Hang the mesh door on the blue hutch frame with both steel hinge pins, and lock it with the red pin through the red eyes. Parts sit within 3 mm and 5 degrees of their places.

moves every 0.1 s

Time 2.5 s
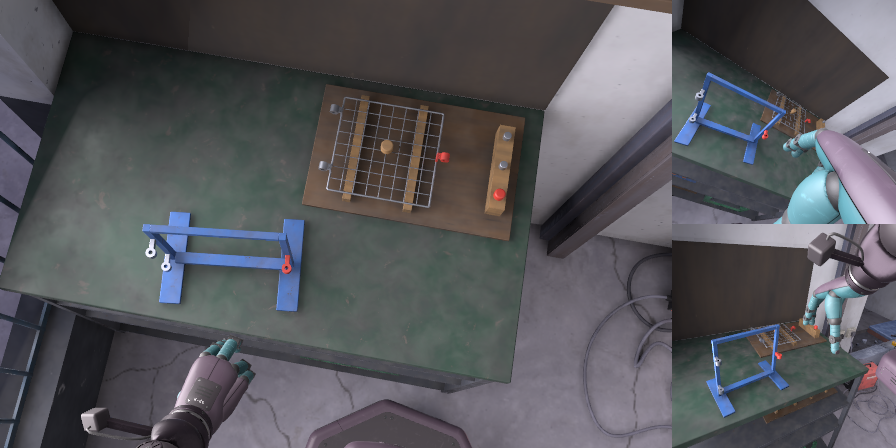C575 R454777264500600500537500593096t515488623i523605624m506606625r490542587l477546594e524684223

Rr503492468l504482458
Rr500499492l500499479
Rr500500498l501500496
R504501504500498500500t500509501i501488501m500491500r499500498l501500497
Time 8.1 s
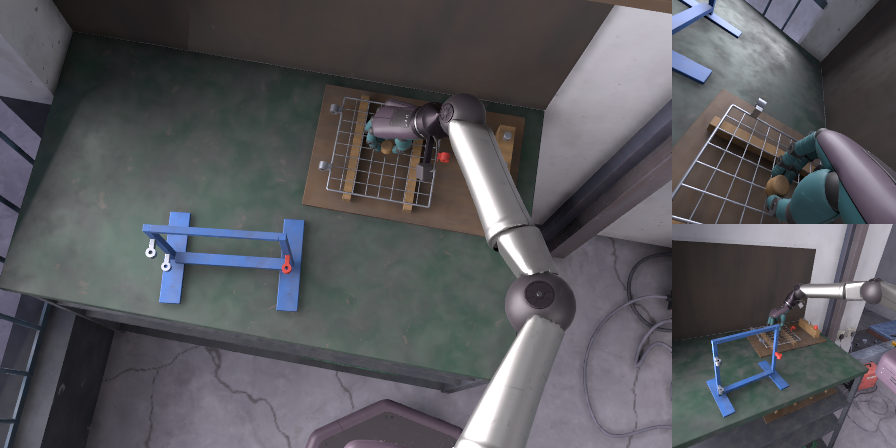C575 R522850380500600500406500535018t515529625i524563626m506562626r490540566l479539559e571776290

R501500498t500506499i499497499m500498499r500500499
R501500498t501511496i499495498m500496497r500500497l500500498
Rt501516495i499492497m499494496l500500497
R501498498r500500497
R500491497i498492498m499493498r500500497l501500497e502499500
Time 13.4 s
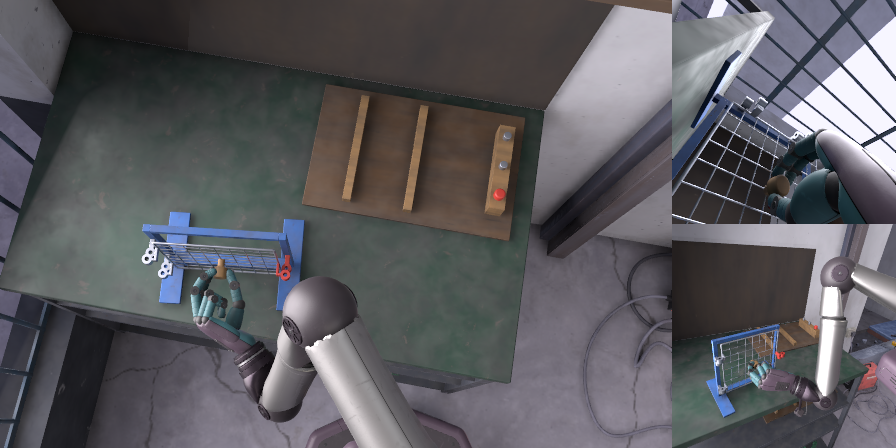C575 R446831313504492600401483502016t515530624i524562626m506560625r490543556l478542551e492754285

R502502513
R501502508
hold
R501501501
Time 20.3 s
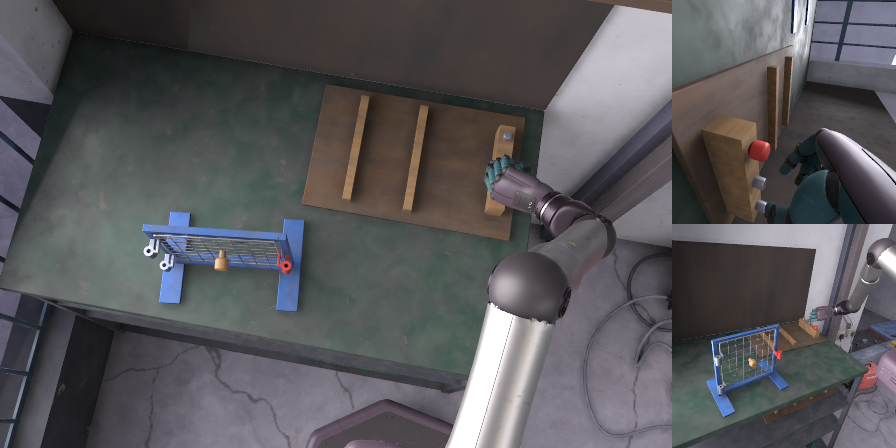C575 R577842366505557582400500507021t515522625i515571626m506544574r490540566l478539560e558741290

hold
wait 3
R500501499t500502500i500498500
R500507502t500506500i500493500
R500513504
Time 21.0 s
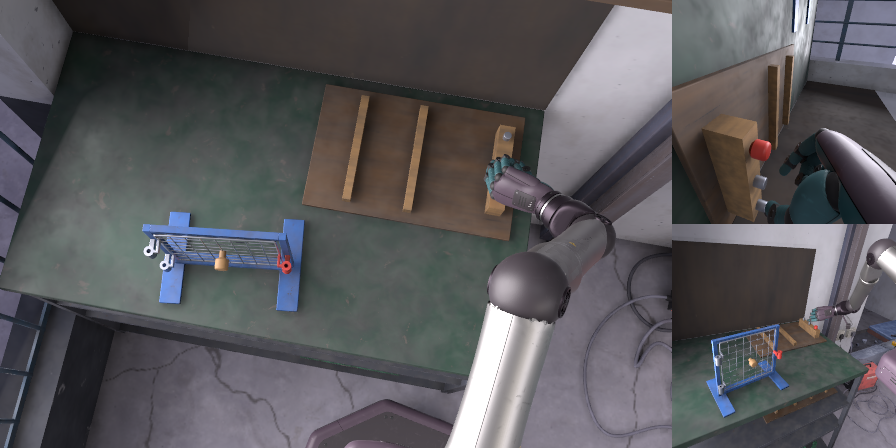C575 R577842366506557582400500507019t515523625i515570626m506544574r490540566l478539560e558742290

R500517505t500505500i500493500
R500516504t500505500i501493500
R500510502t500505500i501493500
Rt500505500i501493500
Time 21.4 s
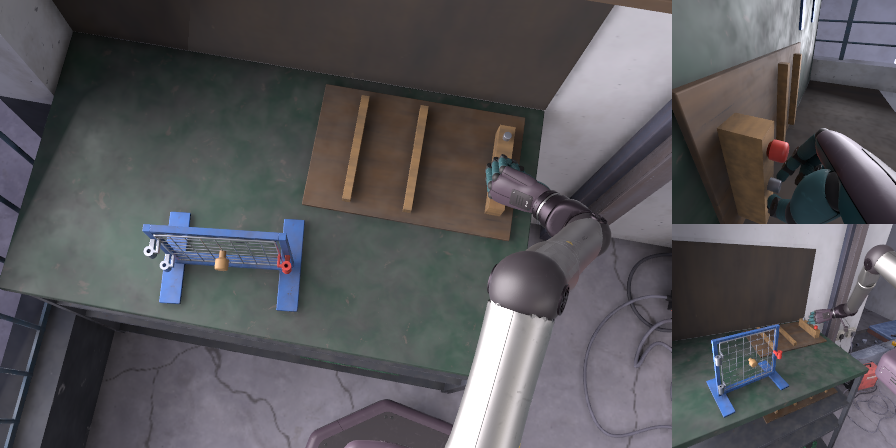C575 R577848368506557582400500507007t515530625i516560626m506544574r490540566l478539560e559747291

Rt499505500i500493500
Rt500503500i500498499
Rt500504498i501493497l501500499
R501498499t501509497i502488495m500500497r500500497l501501498
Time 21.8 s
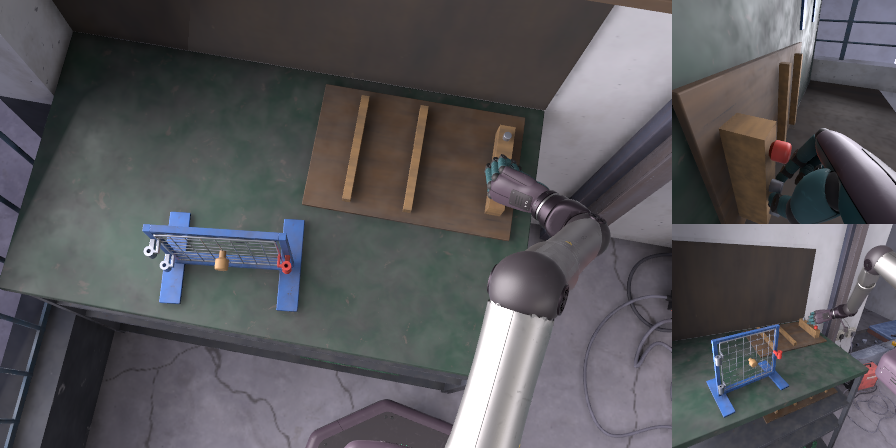C575 R577848368506557582400500507004t515532625i516558626m506544574r490540566l479539560e559747291

R500492499t501512496i502486495l501500497
R500482498m500500497r500500497l501500497
R498466497m500500497r500500497l501500497
R494453495500499500500m500500497r500500497e485466492
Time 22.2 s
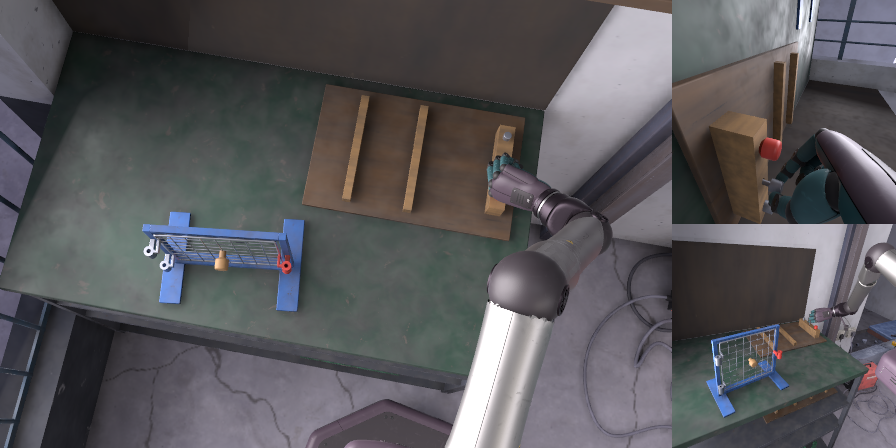C575 R577844368506557582400500507003t515533624i516557626m506544570r490540562l479539556e558743291

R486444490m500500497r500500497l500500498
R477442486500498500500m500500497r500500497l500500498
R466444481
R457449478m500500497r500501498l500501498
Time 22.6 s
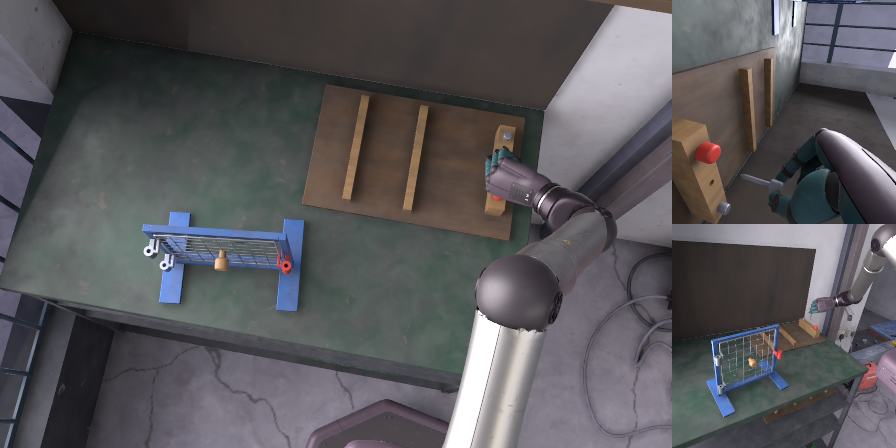C575 R571826365505557582400500506003t515533624i516557626m506544567r490540559l479539553e551728286

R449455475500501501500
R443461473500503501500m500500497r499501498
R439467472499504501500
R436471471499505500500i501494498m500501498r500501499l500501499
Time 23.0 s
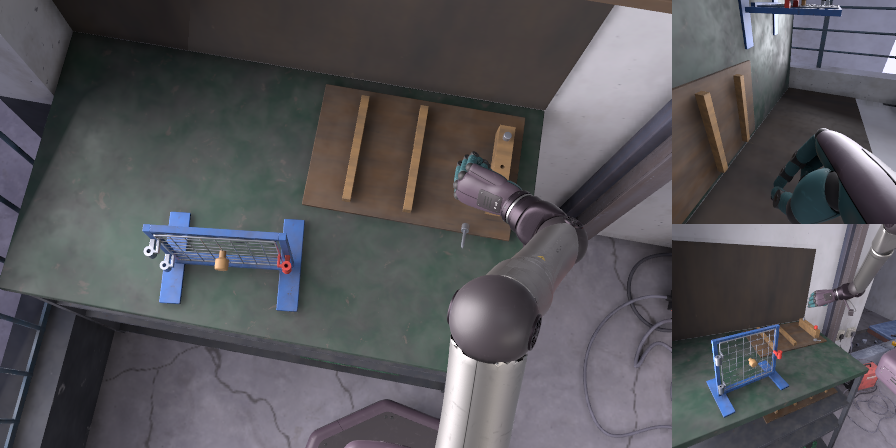C575 R554813357506557582400500508000t515539623i517550623m506544564r490541557l479540552e540712276

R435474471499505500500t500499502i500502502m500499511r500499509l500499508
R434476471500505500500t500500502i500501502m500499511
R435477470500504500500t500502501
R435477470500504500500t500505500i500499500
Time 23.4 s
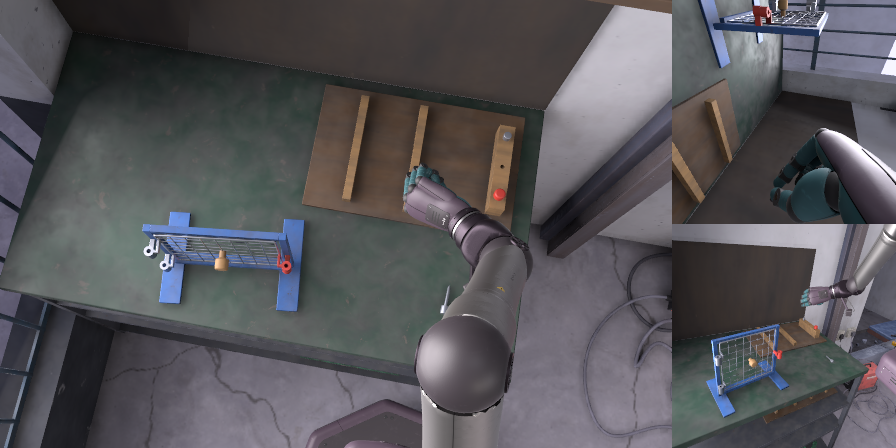C575 R533805349511557581401500514000t515538625i517552626m506543574r490540566l478539560e529700263

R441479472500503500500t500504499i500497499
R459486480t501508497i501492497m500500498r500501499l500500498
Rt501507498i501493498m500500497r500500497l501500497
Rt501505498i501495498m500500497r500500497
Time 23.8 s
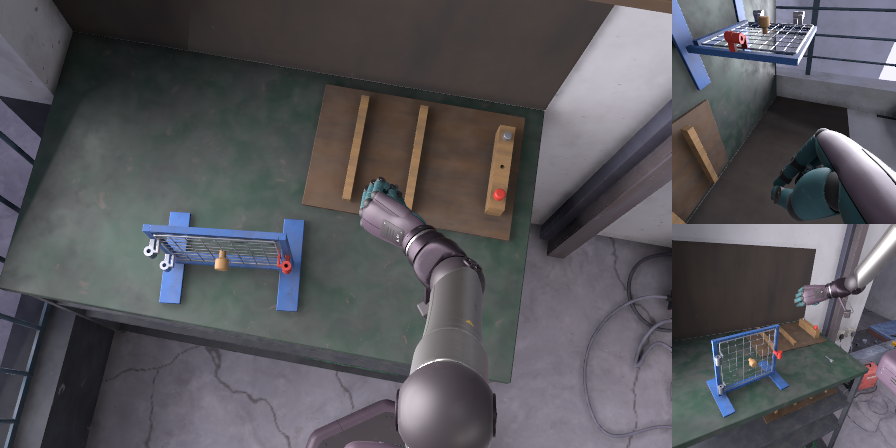C575 R518800342513557581401500516000t515540624i517551625m506543572r490540565l478539558e524694252

Rm500500497r500500497l501500497
Rm500500497r500501498
R507500495498500500500t500502499i500498499m500500498
R518502488494499501500t500493500i499508501m500500501r500500501l500500501
